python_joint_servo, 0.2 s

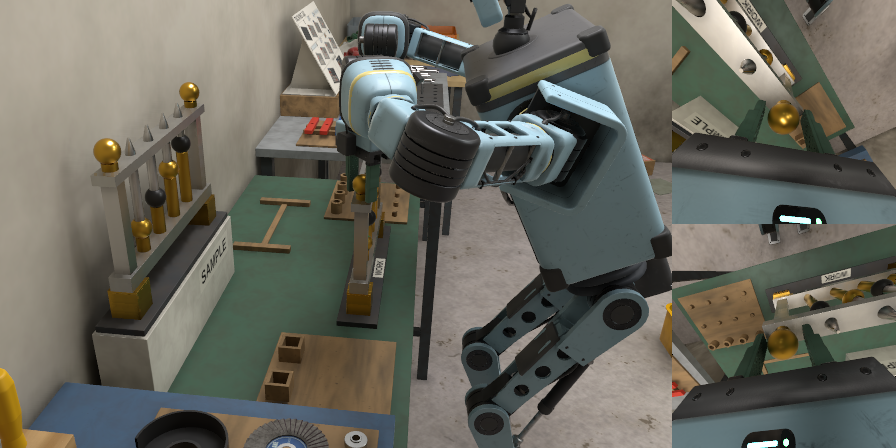R joints 127 33 -82 122 105 -97 -89, 378 -102 265, 0 0 -100, -1 100 0, 50. L joints 136 58 -92 129 -73 95 112, 376 237 264, 0 0 -100, -65 76 0, 50. Torso joints 407. Base. Camera 264 1311 718, 13 -89 -44, -99 -15 0
right.servo_j([2.224, 0.569, -1.432, 2.132, 1.830, -1.689, -1.560])
right.gripper.move(0.050)
left.servo_j([2.375, 1.014, -1.600, 2.258, -1.266, 1.653, 1.957])
left.gripper.move(0.050)
torso.move(0.407)
base.move(0.000, 0.000, 0.000)

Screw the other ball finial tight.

right.servo_j([2.224, 0.568, -1.433, 2.132, 1.831, -1.689, -1.551])
right.gripper.move(0.011)
left.servo_j([2.374, 1.015, -1.599, 2.258, -1.266, 1.653, 1.957])
left.gripper.move(0.011)
